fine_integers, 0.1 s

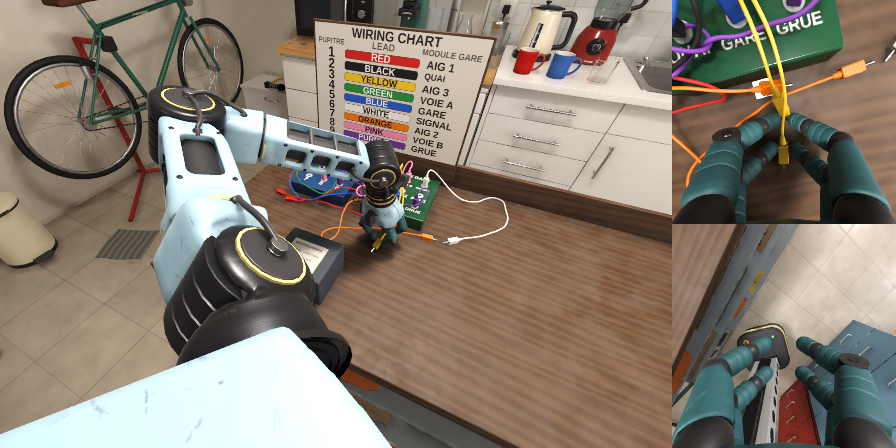R 396 -285 195, 0 0 -100, -23 -97 0, 25, tips 19 -20 131, 19 20 131, -19 20 131, -19 -20 131. L 390 491 23, 23 10 -97, 42 -91 0, 6, tips 18 12 131, 19 -11 131, -19 -14 131, -19 13 131. Base. Head 66 44. Camera 86 76 534, 29 66 -69, 92 -40 0
39618,-28485,19503,-31205,3609,0,2458,1854,-2044,13087,1857,2035,13069,-1857,2040,13089,-1857,-2040,13085,39034,49060,2316,-29957,-6515,-3767,619,1827,1155,13110,1857,-1084,13143,-1857,-1450,13088,-1857,1264,13122,0,0,0,11561,7596

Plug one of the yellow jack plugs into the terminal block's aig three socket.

39634,-28472,19493,-31211,3609,9,2450,1854,-2087,13070,1857,2095,13047,-1857,2084,13079,-1857,-2087,13079,39086,49004,2276,-29955,-6506,-3770,0,1827,657,13111,1857,-487,13143,-1857,-1311,13091,-1857,899,13116,-10,-2,-1,11540,7599
